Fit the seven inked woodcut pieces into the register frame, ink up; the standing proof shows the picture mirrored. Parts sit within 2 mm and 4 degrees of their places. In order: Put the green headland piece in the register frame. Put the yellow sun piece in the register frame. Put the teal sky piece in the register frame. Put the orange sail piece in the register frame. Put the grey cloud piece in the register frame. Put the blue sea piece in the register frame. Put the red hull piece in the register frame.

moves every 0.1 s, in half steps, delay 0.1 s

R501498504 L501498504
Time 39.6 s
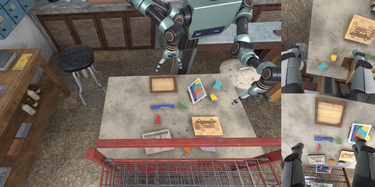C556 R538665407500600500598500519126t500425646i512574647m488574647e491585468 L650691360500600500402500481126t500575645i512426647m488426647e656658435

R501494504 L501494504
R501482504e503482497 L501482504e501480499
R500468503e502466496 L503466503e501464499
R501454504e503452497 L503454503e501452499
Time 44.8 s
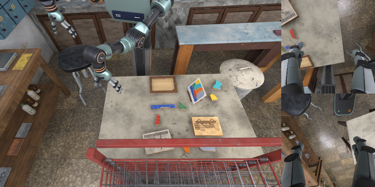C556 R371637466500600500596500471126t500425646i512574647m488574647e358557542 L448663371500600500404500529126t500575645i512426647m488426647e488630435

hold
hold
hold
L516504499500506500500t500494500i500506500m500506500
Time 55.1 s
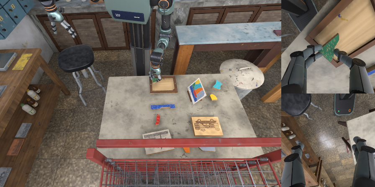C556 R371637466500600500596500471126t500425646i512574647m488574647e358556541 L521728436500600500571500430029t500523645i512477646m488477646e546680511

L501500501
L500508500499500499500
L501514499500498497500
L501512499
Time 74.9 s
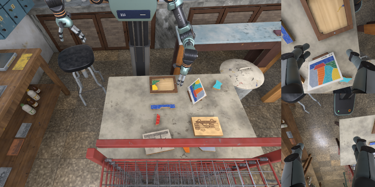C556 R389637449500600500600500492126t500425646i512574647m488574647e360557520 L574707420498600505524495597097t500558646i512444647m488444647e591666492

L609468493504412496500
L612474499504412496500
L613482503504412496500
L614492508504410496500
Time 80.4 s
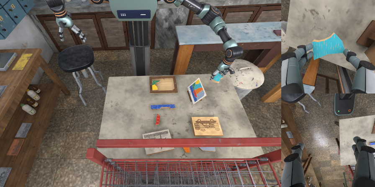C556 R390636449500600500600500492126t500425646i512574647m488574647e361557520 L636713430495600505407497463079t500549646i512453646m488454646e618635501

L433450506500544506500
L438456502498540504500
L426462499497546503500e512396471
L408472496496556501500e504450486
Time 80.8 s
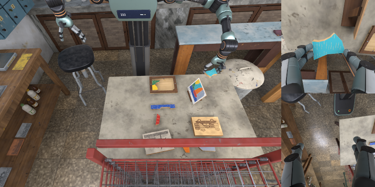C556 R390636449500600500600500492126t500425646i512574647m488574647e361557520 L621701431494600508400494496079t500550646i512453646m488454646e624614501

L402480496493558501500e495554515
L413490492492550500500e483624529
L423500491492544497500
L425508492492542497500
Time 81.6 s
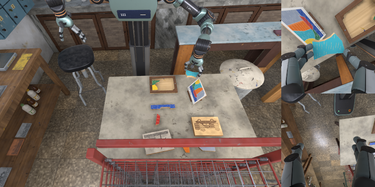C556 R390636449500600500600500492126t500425646i512574647m488574647e361557520 L584701427500600499424501565079t500550646i512453646m488454646e610650502

L400544493495552497500
L397552496495554497500
L397556499497554497500
L395562503501554499500
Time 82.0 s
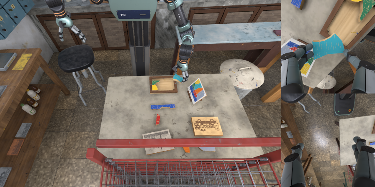C556 R389637449500600500600500492126t500425646i512574647m488574647e361557520 L563711425501600494455506589079t500550646i512453646m488454646e580674503

L403558506504550499500
L416554508507546499500
L439540509507534499500
L461526508506522500500
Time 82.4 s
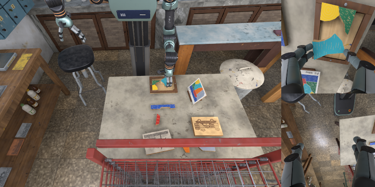C556 R389637449500600500600500492126t500425646i512574647m488574647e361557520 L542724426500600497491503600079t500550646i512453646m488454646e549683505

L480514507503512500500
hold
hold
L501500501
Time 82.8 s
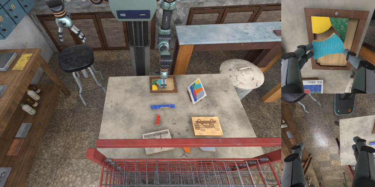C556 R389637449500600500600500492126t500425646i512574647m488574647e361557520 L536727428501600500502500600079t500550646i512453646m488454646e541683506

hold
L500500500
L501506499
L503510497
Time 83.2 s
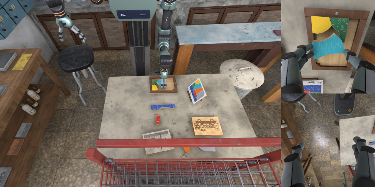C556 R389637449500600500600500492126t500425646i512574647m488574647e361557520 L536728427501600500502500600079t500550646i512453646m488454646e541683506

L501508499
L501508499
L501514501
L501518501
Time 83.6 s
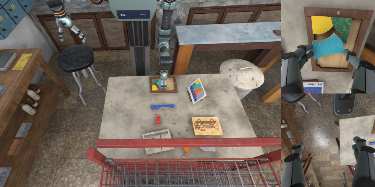C556 R389637449500600500600500492126t500425646i512574647m488574647e361557520 L536731427501600500502500600079t500550646i512453646m488454646e541683505

L501518501
L500512500
L501508499
L501504499
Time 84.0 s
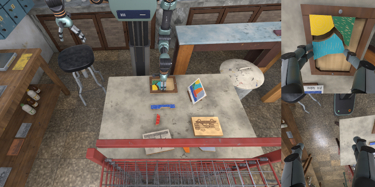C556 R389637449500600500600500492126t500425646i512574647m488574647e361557520 L535734427501600500502500600079t500550646i512453646m488454646e541683505

hold
hold
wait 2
L503500503
L504500502
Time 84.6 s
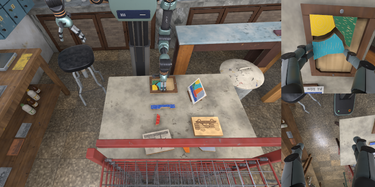C556 R389637449500600500600500492126t500425646i512574647m488574647e361557520 L535735426501600500502500600079t500550646i512453646m488454646e541683505

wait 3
L503500503t500495500i500504500m500504500
Lt500499500i500501500m500501500
Lt500501500i500499500m500499500
Lt500503500i500497500m500497500
Lt500504500i500496500m500496500
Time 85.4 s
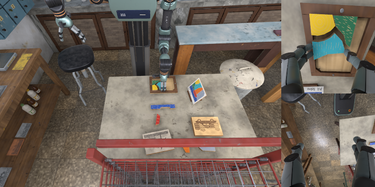C556 R389637449500600500600500492126t500425646i512574647m488574647e361557520 L536735426501600500502500600082t500551646i512452646m488452646e542683505

hold
Lt500501500i500497500m500497500
hold
Li500499500
hold
L501494501
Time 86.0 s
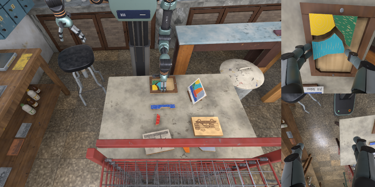C556 R389637449500600500600500492126t500425646i512574647m488574647e361557520 L536735426501600500502500600088t500554646i512448647m488448647e542683505

L501486501
L501476501
L501472501
L501472501t500504500i500495500m500495500
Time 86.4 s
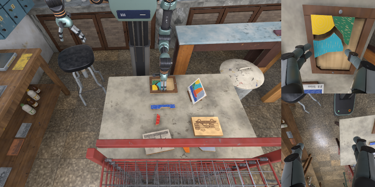C556 R389637449500600500600500492126t500425646i512574647m488574647e361557520 L536731426501600500502500600088t500554646i512448647m488448647e541683505

L501480501
L501488501
L501494501i500499500m500499500
hold
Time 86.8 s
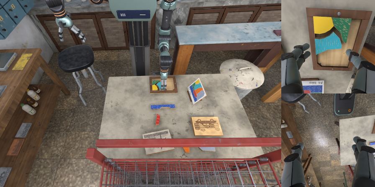C556 R389637449500600500600500492126t500425646i512574647m488574647e361557520 L536728426501600500502500600096t500557646i512444647m488444647e541683504

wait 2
B501502498
B504507489
B508516476
B514525462
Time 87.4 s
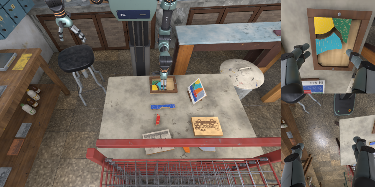C556 R389637449500600500600500491126t500425646i512574647m488574647e362557521 L535728425501600500503500600097t500557646i512444647m488444647e542683503

B518533451
B522539441
B525544435
B528547429
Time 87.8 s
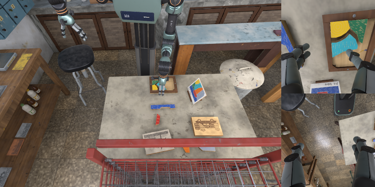C556 R391637456500600500597500477126t500425646i512574647m488574647e374556530 L532728411501600500517500599097t500557646i512444647m488444647e550683487

B530550424
B530549423
B528547427
L503498500 B526544433
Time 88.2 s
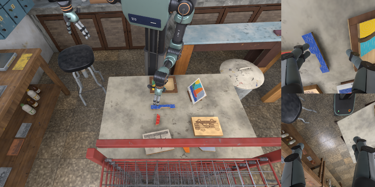C556 R396637464500600500590500456126t500425646i512574647m488574647e395557540 L523728389501600500539500592097t500557646i512444647m488444647e557683459

B523540439
B520535446
B515527458
B510519472
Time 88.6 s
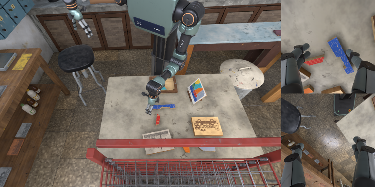C556 R401636469500600500580500440126t500425646i512574647m488574647e414557545 L512728372500600500555500583097t500557646i512444647m488444647e558683435

B505510485
hold
hold
hold
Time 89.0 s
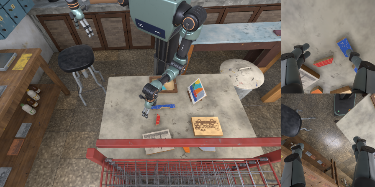C556 R403636471500600500576500435126t500425646i512574647m488574647e420557546 L508728367500600500560500580097t500557646i512444647m488444647e558683428

hold
hold
hold
hold
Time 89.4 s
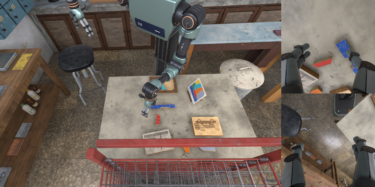C556 R402637472500600500576500436126t500425646i512574647m488574647e420557546 L508728368501600500560500580097t500557646i512444647m488444647e558683428

hold
hold
L509498495500510500500
L519496483500524500500
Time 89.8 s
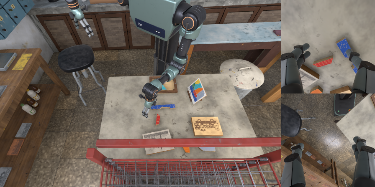C556 R402637471500600500576500436126t500425646i512574647m488574647e420557546 L508728368501600500560500580097t500557646i512444647m488444647e558683428

L537496464500544500500
L552496448500564500500
L567496434500582500500
L575494428501592501500
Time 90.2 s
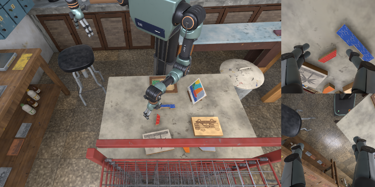C556 R402637471500600500576500436126t500425646i512574647m488574647e420557546 L515727361501600499581500558097t500557646i512444647m488444647e566682420

L575494428501594501500
L575494425499598501500
L573496426499596501500
L573498429500592500500
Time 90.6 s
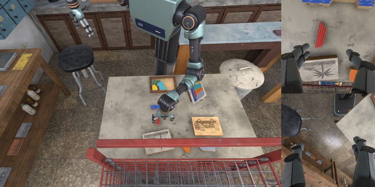C556 R402636471500600500576500436126t500425646i512574647m488574647e420557546 L530726344500600500600500492097t500557646i512444647m488444647e583676403

L570500432500590500500
L566500433499588501500
L563500435499584501500
L563502438499582499500
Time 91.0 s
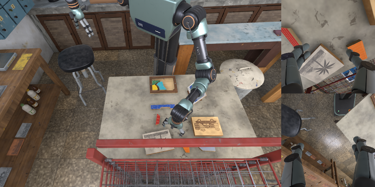C556 R402636471500600500576500436126t500425646i512574647m488574647e420557546 L545727329499600500572501431097t500557646i512444647m488444647e593667392

L561502442499580499500
L560502444497576500500
L549500450499564501500
L542500460500554500500
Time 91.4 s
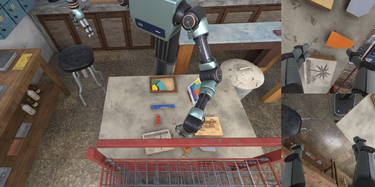C556 R402636471500600500576500436126t500425646i512574647m488574647e420557546 L557727315499600500522500402097t500557646i512444647m488444647e595661385

L528500475499540499500
L519500485499524499500
L509498495497510500500
hold
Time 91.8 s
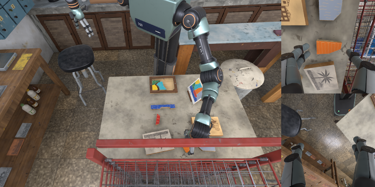C556 R402636471500600500576500436126t500425646i512574647m488574647e420557546 L564728308500600501492501400097t500557646i512444647m488444647e594658381

L501498501500500500500
hold
hold
hold
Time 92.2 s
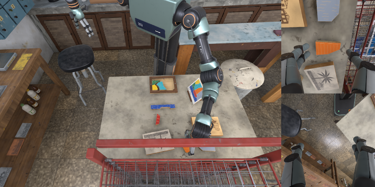C556 R402636471500600500576500436126t500425646i512574647m488574647e420557546 L564728308499600500491500400097t500557646i512444647m488444647e594658381

hold
L500498503
hold
hold
L500498503
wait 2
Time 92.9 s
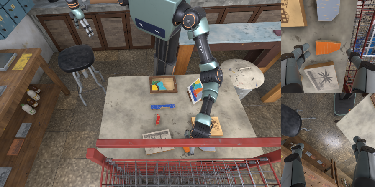C556 R402636471500600500576500436126t500425646i512574647m488574647e420557546 L564728308499600500491500400097t500557646i512444647m488444647e594658381

L500506503
L497516503499500499500t500496500i500504500m500504500
L496522504i500503500m500503500
L496526504i500503500m500503500
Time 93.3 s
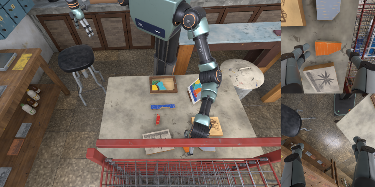C556 R402636471500600500576500436126t500425646i512574647m488574647e420557546 L563730308500600500491500400093t500555646i512445647m488445647e593659381

L497526503
L501522501t500495500i500504500m500504500
L501514501t500501500i500501500m500501500
L501508501t500498500i500504500m500504500
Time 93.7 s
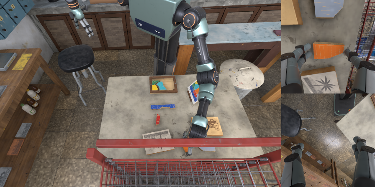C556 R402636471500600500576500436126t500425646i512574647m488574647e420557546 L563736308500600500491500400086t500552646i512448647m488448647e590661382

Lt500501500i500499500m500499500
Li500499500m500499500
Lt500497500i500504500m500504500
Lt500495500
Li500505500m500505500
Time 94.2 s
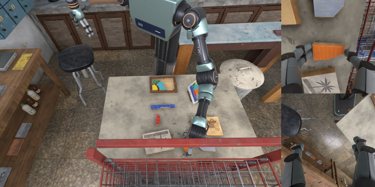C556 R402636471500600500576500436126t500425646i512574647m488574647e420557546 L563737308500600500491500400083t500551646i512451647m488451647e589661382

Lt500501500i500501500m500501500
Lt500497500i500503500m500503500
Lt500493500i500506500m500506500
Lt500492500
Lt500491500i500507500m500507500
Lm500507500
Li500507500
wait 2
L501488501
L501474504
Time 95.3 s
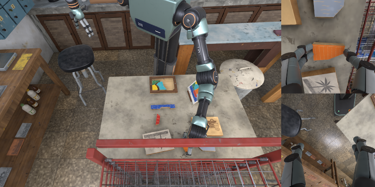C556 R402636471500600500576500436126t500425646i512574647m488574647e420557546 L563737308500600500491500400079t500549646i512453647m488453647e589661382

L499464514
L498462528
L497466556
L495474582500498500500
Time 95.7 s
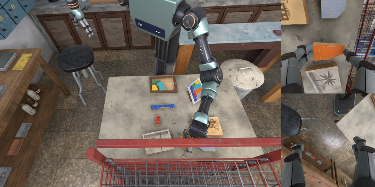C556 R402636471500600500576500436126t500425646i512574647m488574647e420557546 L562729312500600499491499400079t500549646i512453647m488453647e595660383

L493484603
L492492617501498501500
L492496623501496501500
L492496623
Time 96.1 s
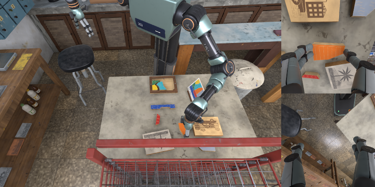C556 R402636471500600500576500436126t500425646i512574647m488574647e420557546 L561727335500600499492499400079t500549646i512453647m488453647e611656393

L490496621501496501500
L491496618
L491498618503498500500
L490498621503496500500
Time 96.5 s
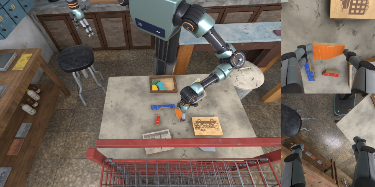C556 R402636471500600500576500436126t500425646i512574647m488574647e420557546 L560726360500600499495499400079t500549646i512453647m488453647e624648401

L490500621501496501500
L490500621
L492502623501498501500
L491502618501496501500
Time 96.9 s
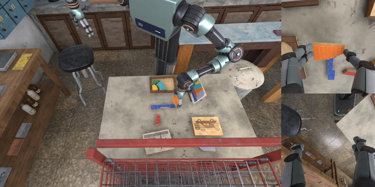C556 R402636471500600500576500436126t500425646i512574647m488574647e420557546 L558726386499600499497499400079t500549646i512453647m488453647e628650417

L491502610501496499500
L493502597501498499500
L494502589500498500500
L493502579500498500500
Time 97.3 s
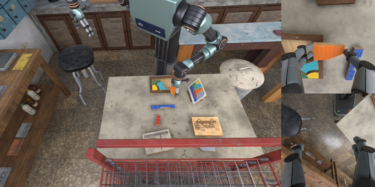C556 R402636472500600500576500436126t500425646i512574647m488574647e420556546 L557727409499600500499500400079t500549646i512453647m488453647e621657452

L495502566
L498502542
L500500524
hold
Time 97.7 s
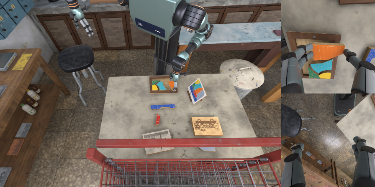C556 R402637472500600500576500436126t500425646i512574647m488574647e420556546 L556728421500600500500500400079t500549646i512453647m488453647e606652479

L503500500500498500500
hold
hold
hold
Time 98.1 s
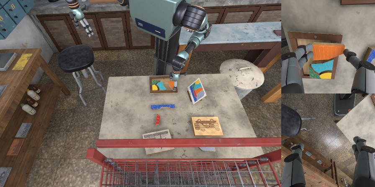C556 R402636471500600500576500436126t500425646i512574647m488574647e420557546 L556728422500600500501500400079t500549646i512453647m488453647e604651482

hold
L501500499
hold
L503500497
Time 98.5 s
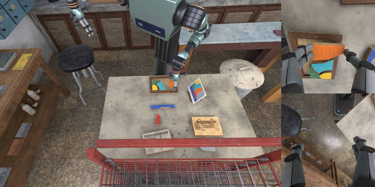C556 R402637472500600500576500436126t500425646i512574647m488574647e420557546 L556728422500600500501500400079t500549646i512453647m488453647e604651482

hold
hold
hold
B500492499
